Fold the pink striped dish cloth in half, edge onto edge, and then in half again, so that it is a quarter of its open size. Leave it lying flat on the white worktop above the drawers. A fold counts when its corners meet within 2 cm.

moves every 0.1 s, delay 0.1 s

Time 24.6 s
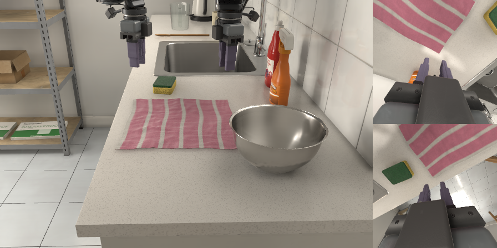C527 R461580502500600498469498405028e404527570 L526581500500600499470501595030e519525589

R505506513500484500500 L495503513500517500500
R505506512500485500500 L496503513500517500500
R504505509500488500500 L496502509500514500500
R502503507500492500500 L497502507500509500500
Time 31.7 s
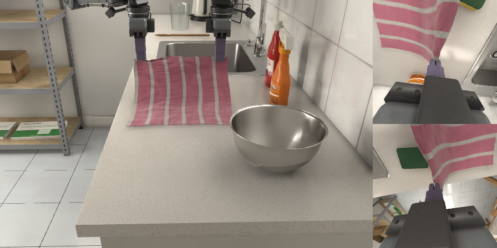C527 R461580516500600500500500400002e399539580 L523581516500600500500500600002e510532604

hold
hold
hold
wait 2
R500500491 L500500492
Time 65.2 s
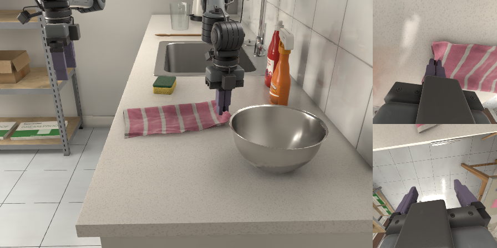C527 R417576471500600500509500400094e415538558 L522605474499600500402499478006e522539563

hold
L500500500
hold
hold
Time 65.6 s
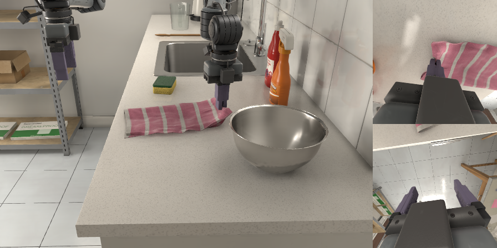C527 R418576471500600500509500400094e415538558 L521602474500600500402500478003e523539563

hold
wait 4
Le503500503
hold
L501500500500500500500
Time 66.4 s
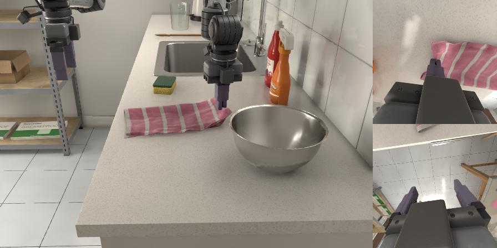C527 R417576471500600500509500400094e415538558 L521602474500600500402500478003e524539563

hold
hold
hold
Le504499496
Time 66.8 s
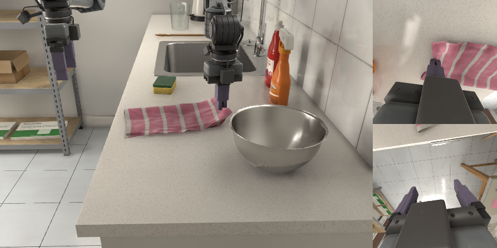C527 R417576471500600500509500400094e415538558 L521602474500600500402500478003e524539564

Le505499493
Le506499490
L499495500500501500500e503497489
L495487499500502500500e500499488
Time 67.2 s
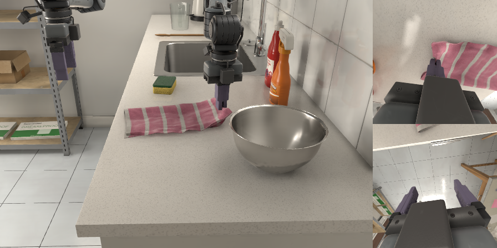C527 R417576471500600500509500400094e415538558 L521602474500600500402500478003e524539563

L487478498500503500500e507499498
L482470497501504500500e481499494
L478468497501504500500e466498490
L467462497500504500500e459496486
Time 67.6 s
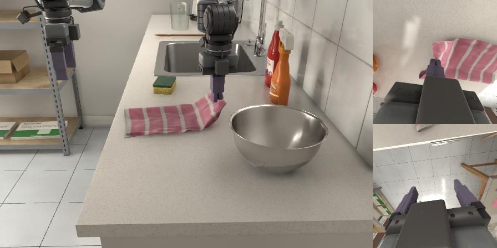C527 R418576471500600500509500400094e415538558 L517595472500600501402500481003e525539561

L459460498e462495485
L455464495e469494483
L456480491e483495484
L456492491e491495484
